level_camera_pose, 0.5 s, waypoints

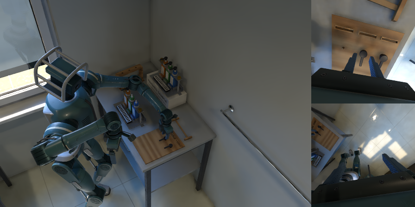R -167 1123 781, 0 100 0, -11 0 -99, 110. L 82 1584 1229, 0 100 0, 48 0 -88, 37. Base. Camera 1640, 1 72 69, 100 -1 0
R458781445500600500489500401110 L520896557500600500548500412037 B500500500

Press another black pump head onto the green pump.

L521899557501600501548500412037
